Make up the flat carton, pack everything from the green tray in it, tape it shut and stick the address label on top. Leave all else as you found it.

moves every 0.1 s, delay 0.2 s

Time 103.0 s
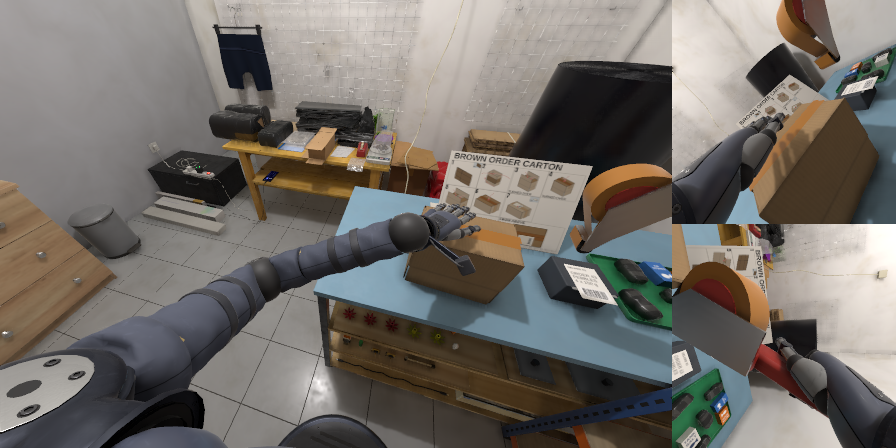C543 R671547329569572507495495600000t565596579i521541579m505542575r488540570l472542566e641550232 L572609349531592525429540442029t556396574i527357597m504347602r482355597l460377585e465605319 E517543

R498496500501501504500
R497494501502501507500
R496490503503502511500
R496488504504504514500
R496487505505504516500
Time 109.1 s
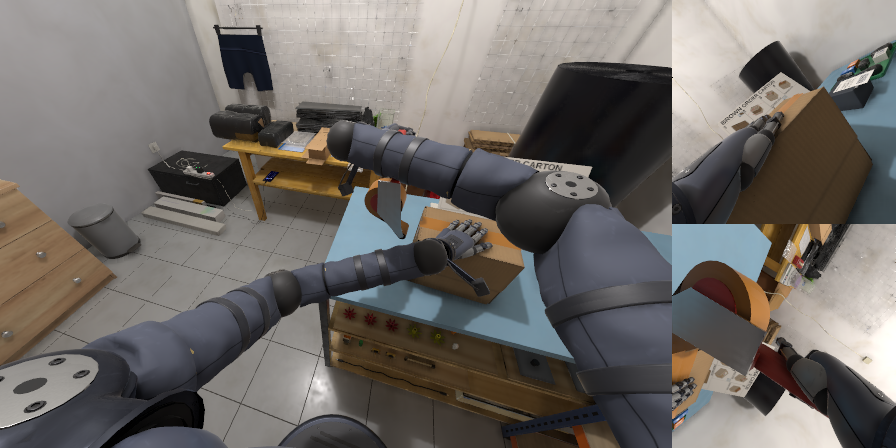C543 R555565379597522496500520598000t565596578i521541579m505542575r488540570l472542566e565544302 L587624350533590527430543443031t555395573i526354594m503343598r482352594l460376583e475608314 E517543

Lt500502503i502505506m501505506r501505506
R502500502 Li502505506m501506507r501504505l500502502
R503500502 Li501505506m501506507l500502502
Lt499501503i501506506m501506507r501505506l500502502
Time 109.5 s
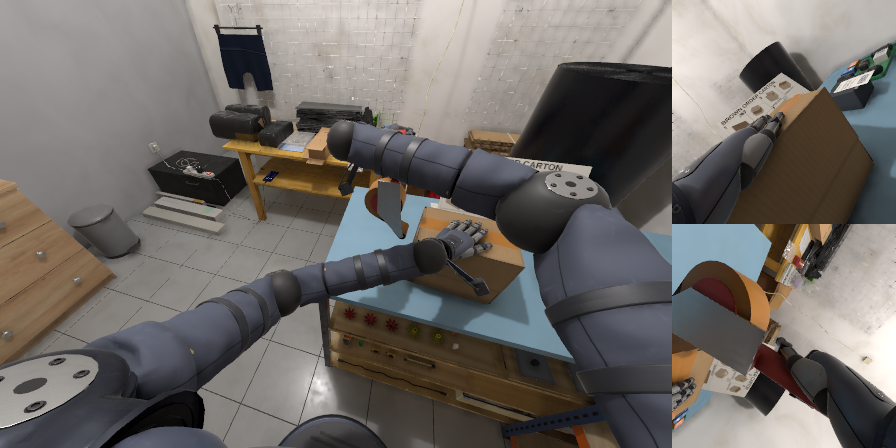C543 R555565379597522496500521598000t565596578i521541579m505542575r488540570l472542566e565544302 L587624350534590527430543443031t556396573i527355595m504344599r482353595l460376584e475608314 E517543

Li501506506m501506507
Li501506506m501507507r500506506l500502502
Lt499501502r500506506l500502502
R502500501 Lt500501502i501506506m501507507l500502502
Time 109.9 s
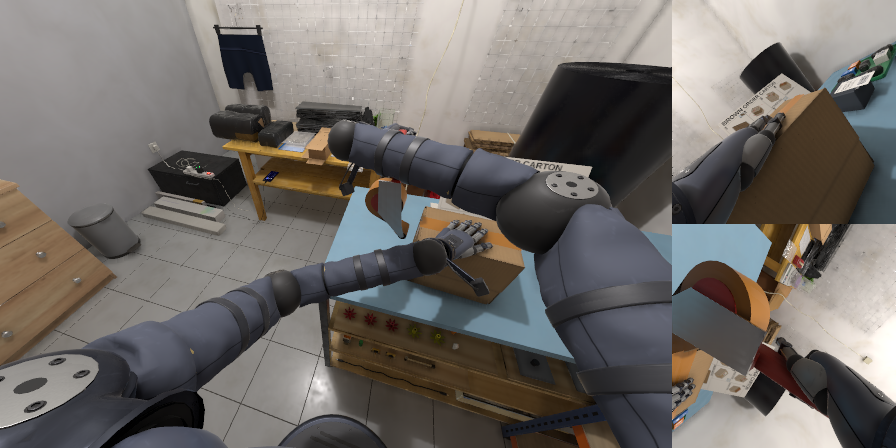C543 R556565379597522496500521598000t565596578i521541579m505542575r488540570l472542566e565544302 L587624350534590527430544443031t556397575i527356596m504345601r483354596l460377585e475608314 E517543

R505500498499500500500 Lt499500501i501506507r501506506l500502502
R509499495499500499500 Lr500506507l500502503
R514499492499500498500 Lt499501502m501506507
R516498490e519501499 Lt500501502l500501502
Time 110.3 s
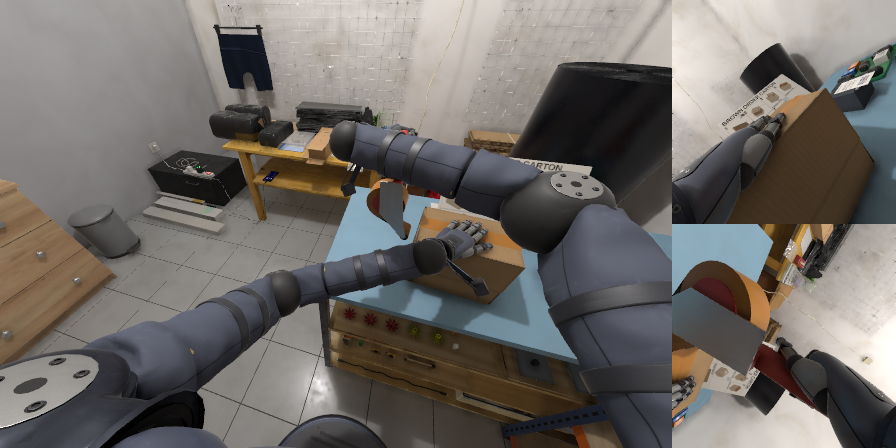C543 R557565378598521496500521598000t565597578i521541579m505542575r488540570l472542566e566544302 L587624350534590528430544443030t557397575i527357597m504346601r483355597l460378586e475608314 E517543

R514496491499501499500e518504498 Lt499500501i501505506l500501500e501496503
R511492494 Lt498500500r500505506
R509487497498501498500l500500497 Lt498500501i501504505
R506483499 Li501505506m501507507r500505505l500501502
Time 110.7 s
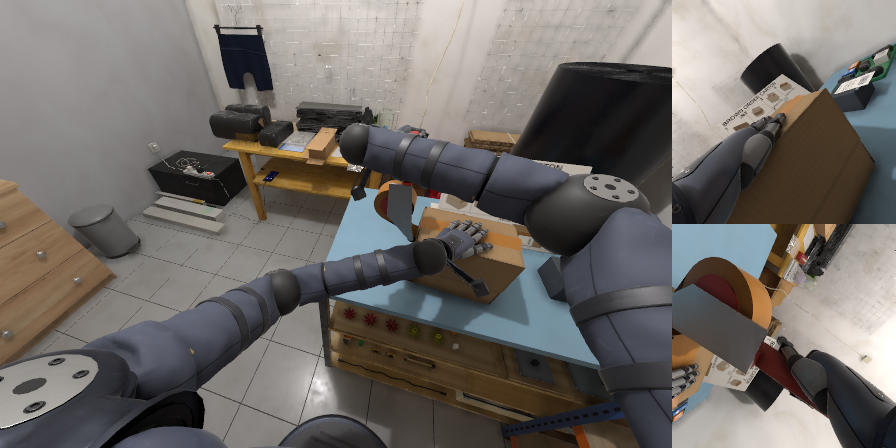C543 R562564374598520496500521598000t564598576i521542578m505542575r488540570l472542566e574544301 L587624350534590528431544443030t556397575i527356597m504346602r482355598l460378586e475608314 E517543

R505482500 Lt499500501i501505505r500507507l500501502
R505483500 Li500505505
R505487500 Lm500507507r500505505l499500500
R505492500 Lt499500500i500504504l500500499
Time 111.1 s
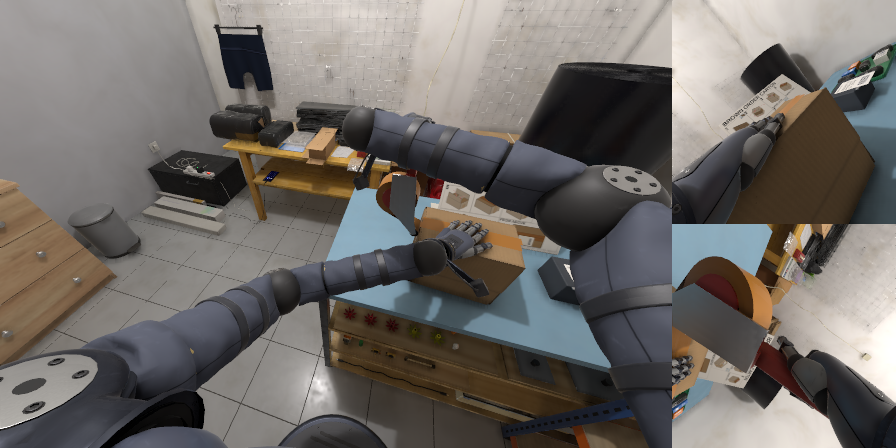C543 R563557374598521495500521598000t564598576i521542578m505542575r488540570l472542566e575541300 L587624350534590528430544444030t555396575i527356597m505347602r483355598l460378586e475608314 E517543

Li500505505
hold
Lm500507508l500501502
R505499500 Lt501500500l500501501
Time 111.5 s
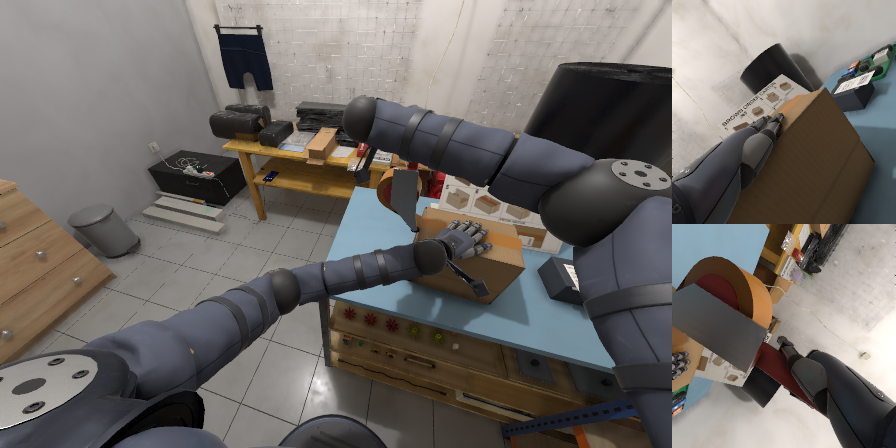C543 R563554373598521495500521598000t564598576i521542578m505542575r488540570l472542566e575539300 L587624350534590528430544444030t554396574i527356596m505346601r483355597l460378585e475608314 E517543

R505498500 Ll500501502
R506496500499500498500 Lt499500501l500499500
R508494500499500499500 Lt500500501i500506505r499506506
R510492500499500500500
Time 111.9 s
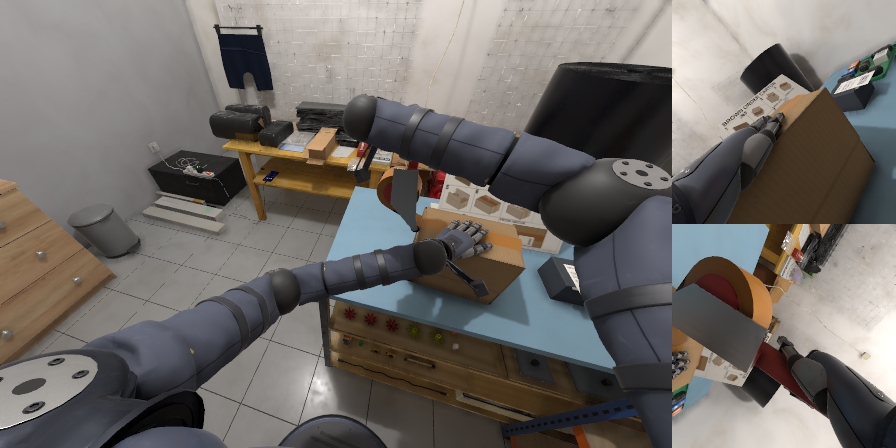C543 R563553373598521495500521598000t564598576i521542578m505542575r488540570l472542566e575539300 L587624350534590528430544444030t555396574i527356596m505346601r483355597l460378585e475608314 E517543

R511492500500500502500 Li500506506
R512495499501500503500 Lt497499501i501504505
R513497497502500504500
R513498497502500506500 Lt498500501i501505506
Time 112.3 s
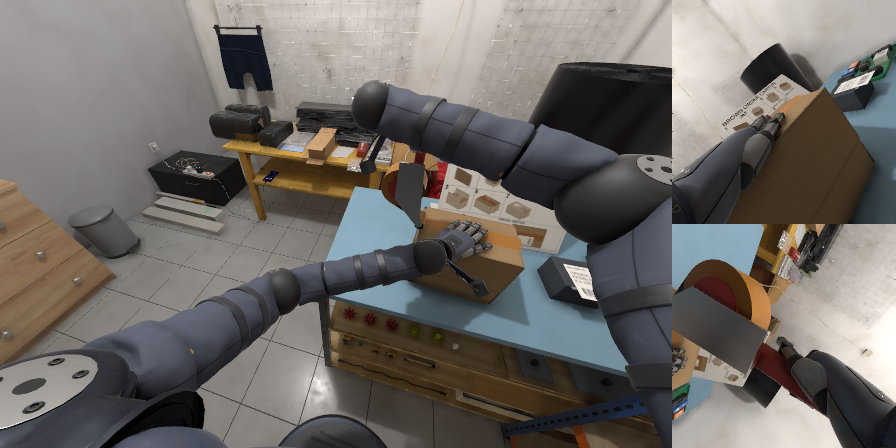C543 R566550373597525495500520598000t564597578i521541578m505542575r488540569l472542566e577538299 L587624350534590528430544443029t555396574i527357596m504346601r482355597l460377585e475608314 E517543

R513499497502500506500 Lt496499501i501506506m501508508
R513501496502500505500 Lt497500501
R513502496501500505500 Lt500501500r501506507
R513503496501500505500 Lt501501500i501506507m501508508
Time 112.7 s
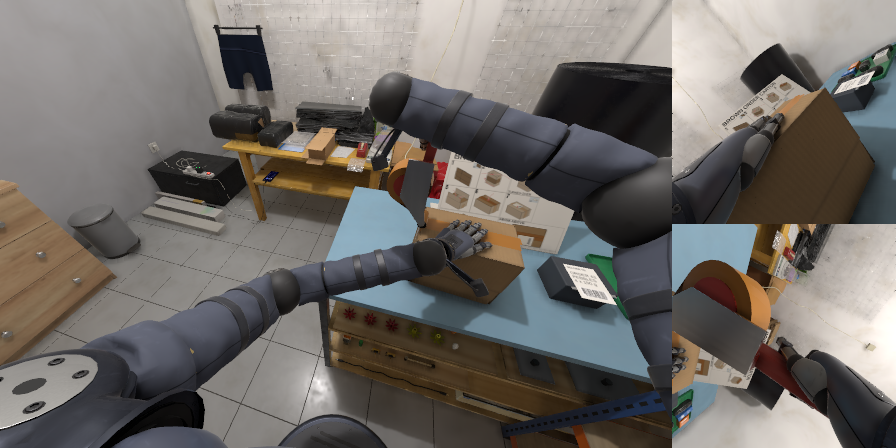C543 R571549371595531496498517599000t565597578i521541578m505542575r488540569l472542566e584538297 L587624350534590528431544443029t554396575i527357597m504346602r482355597l460377585e475608315 E517543

R513503496502500505500e515499494 Li500507507
R514504497502500506500 L499513500t504501500i500506507
R516505497501500506500 L499512500i500506506r500506506
R518505495502500505500 L499509499
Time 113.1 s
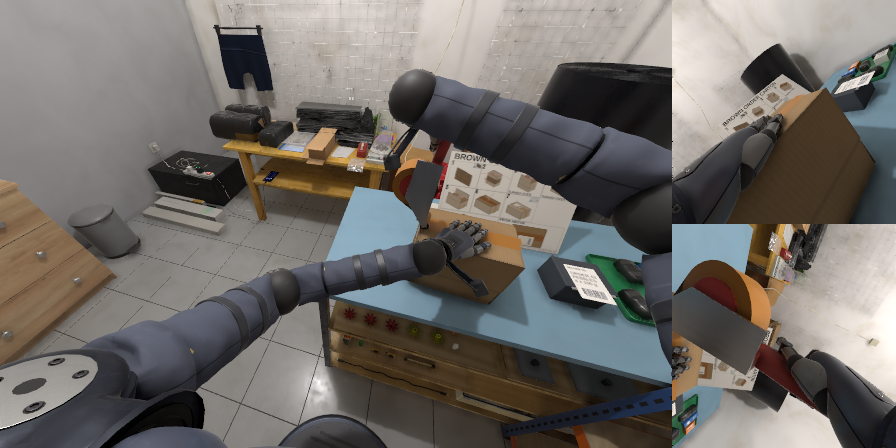C543 R577550369592538498497513599000t564597578i521541578m505542575r488540569l472542566e591538295 L587624350534590528431545443029t553396575i527357597m505347602r483355598l460377585e475608315 E517543

R521506494502500505500 L498506499t501500500
R523506493502500505500 L498504498i500505505
R522506493502501505500 L498502498i500505505
R521506493501500505500 L498500498t499500500r499504504
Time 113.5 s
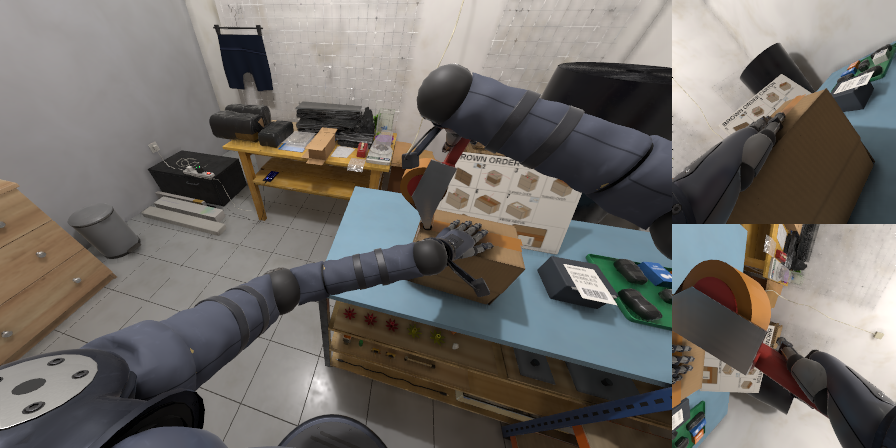C543 R584551366588547499496510599000t564597578i521541578m505542575r488540569l472542566e599540291 L587623349533590528430543443029t557396574i527358598m505348603r483356599l460377585e475608315 E517543

R521506493501500504500 L498498498t501500500m500506506r499503503
R522506492502500504500 L498497497t499500500i499503504r499502502
R520506493502500503500 L498496497i499502502m500504504
R516505495501500502500 L499496498i499500501r500498498
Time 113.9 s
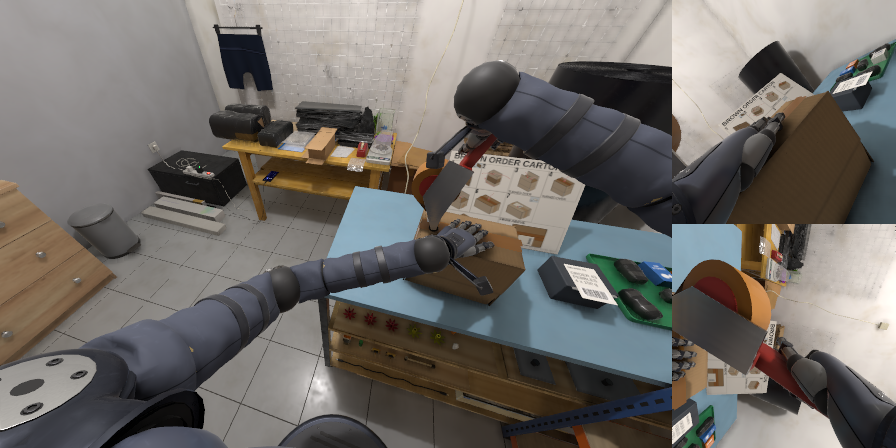C543 R593553362584555501495506600000t564597578i521541578m505542575r488540569l472542566e608542285 L586621348532591526429541442026t556396574i527361601m505350606r482359601l460377585e475607315 E517543

R510504497500500501500 L499497499m500501501r500496496
R504503499 Li500496495
Li500498498m500497497r501498498
R500502500 Lm500495495
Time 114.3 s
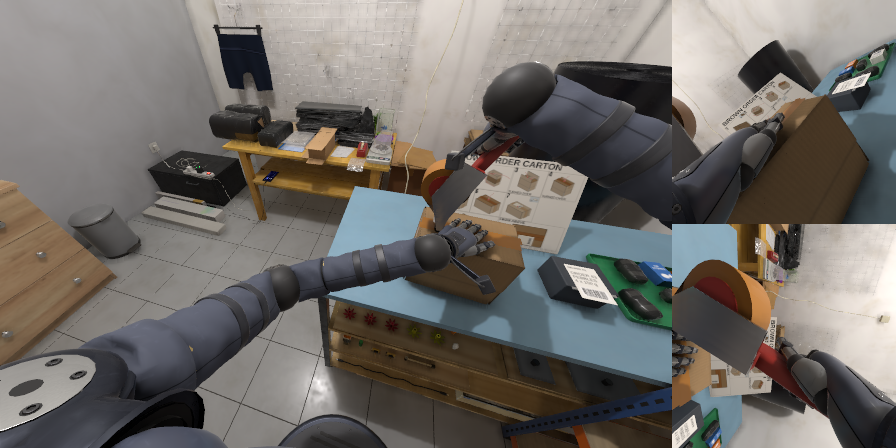C543 R598554360581559502495503600000t564597578i521541578m505542575r488540569l472542566e614545281 L585620347531592525429540442025t555396574i526361602m505352608r482357600l460377585e475606315 E517543

Lm500495495
Li500499498
Li501498497
L501500500
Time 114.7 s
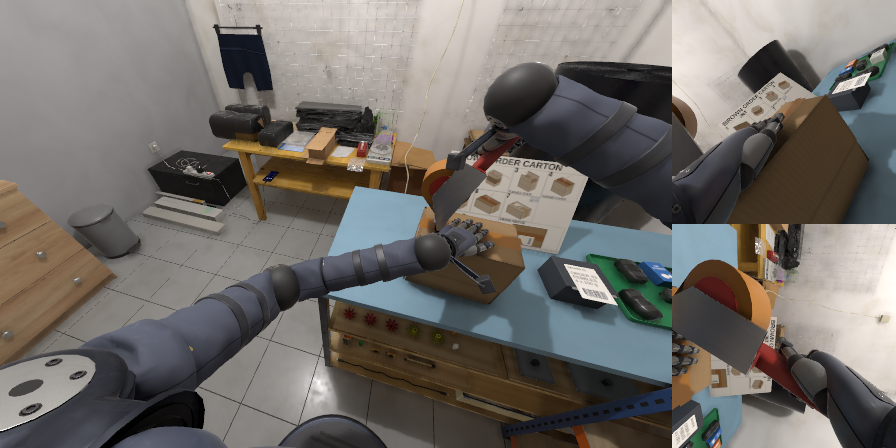C543 R598554360581559502495503600000t564597578i521541578m505542575r488540569l472542566e615545281 L585620347531592525429540442028t555396574i526359600m505348603r483355598l460377585e475606316 E517543

L502500500
Li500497496
hold
hold
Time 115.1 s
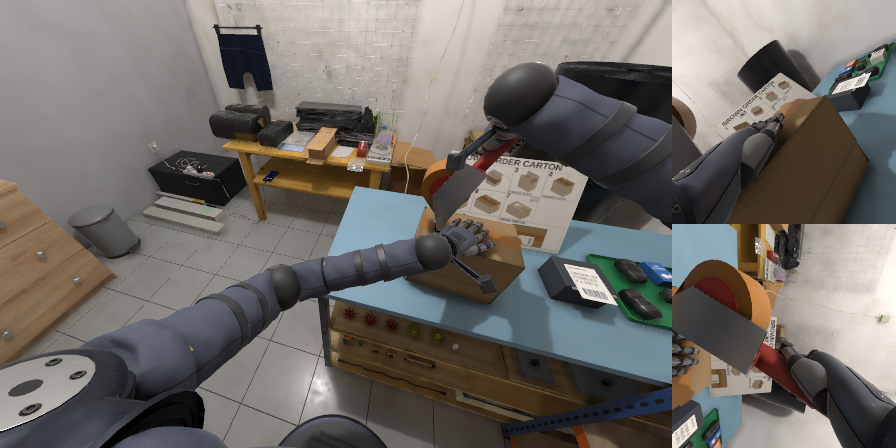C543 R598554360581559502495503600000t564597578i521541578m505542575r488540569l472542566e615545281 L586620347531592525429540442028t555396574i527360601m505347602r483355598l460377585e475606315 E517543

R506503498500500500500 L495499494
R512505495500500501500e510502491 L490499487
R519506492500500502500e516502484 L485499480
R525508489501500503500 L481499475
R528508489502500504500 L479499473l500502502
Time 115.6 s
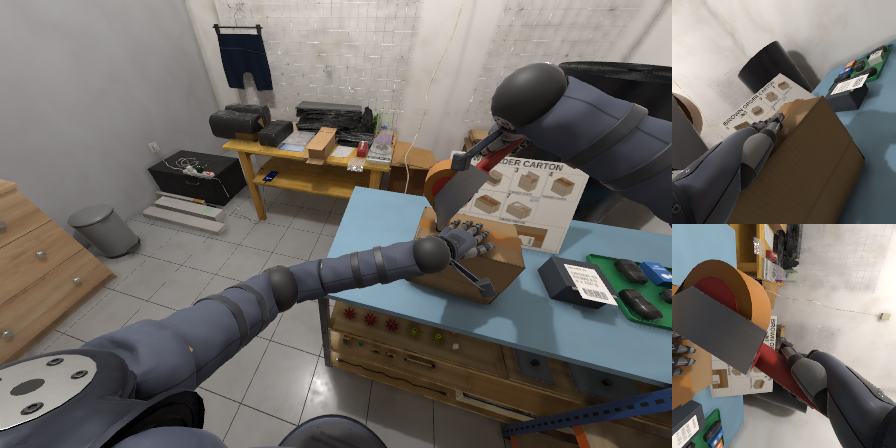C543 R601555359580561503495502600000t564597578i521541578m505542575r488540569l472542566e617545278 L584620344531592525429540442028t555396574i526360601m505347602r483355598l460377585e473607315 E517543

R529508489501500504500 L479499474e484509495
R529508488501500503500 L481499476l498501501e486507496
R527509489501500503500 L484499478l499498498e489506496
R527509489501500503500 L487499483
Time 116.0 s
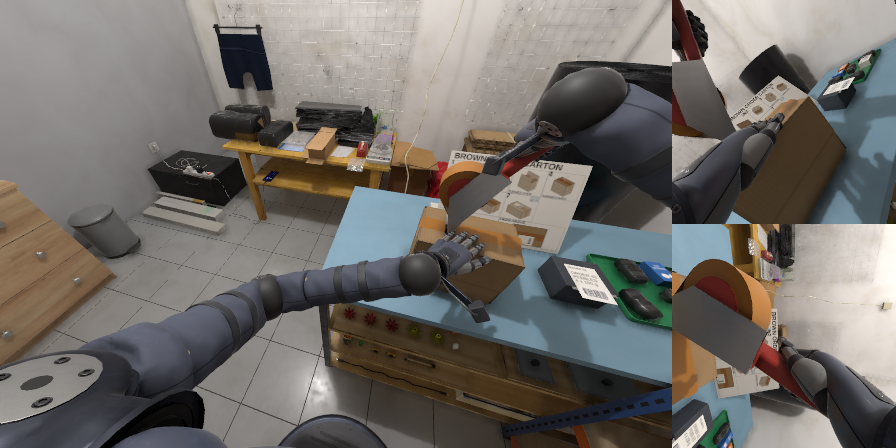C543 R611558355574567505495498600000t564598577i521541578m505542575r488540569l472541566e625548269 L575619333531592526429540442028t555396574i526360601m505347602r483355598l461379587e466612313 E517543

R528509490501500503500 L491499489
R528510490501499503500 L496500494
R528510489501499503500
R528511489501500503500
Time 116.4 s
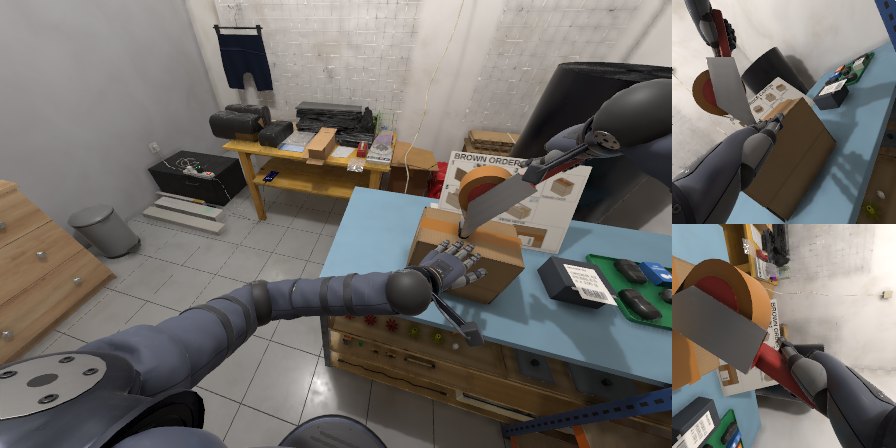C543 R623561350568573507496495600000t564598577i521541578m505542575r488540569l472541566e632552259 L569619325531592526429540442028t555396574i526360601m505347602r483355598l460377585e462615311 E517543

R528511490500500503500
R527511490500500502500
R527510490501500502500 L500500501
R527511489501500502500 L500500505
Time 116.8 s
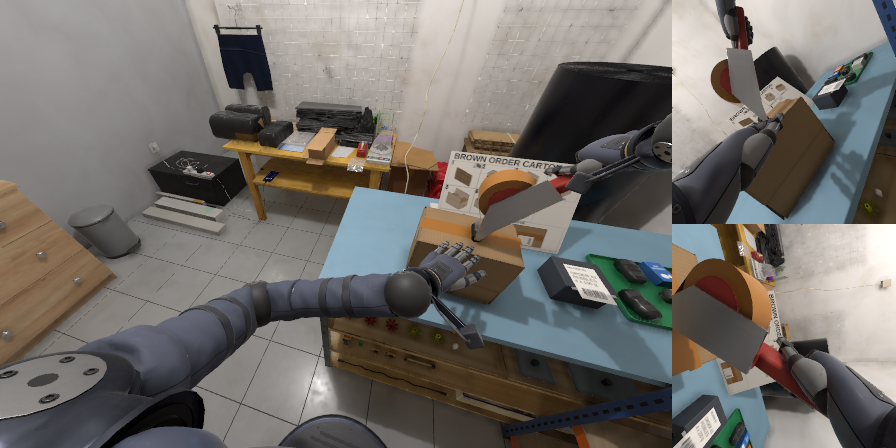C543 R633564346562578510496491600000t564598577i521541578m505542575r488540569l472541566e637555249 L569619324531592525429540442028t555396574i526360601m505347602r483355598l460377585e462615311 E517543

R526511490500500502500 L501500511
R525511491500500502500 L503500518
R523512492501500502500 L503501525
R522512492501500502500e504499482 L504501531
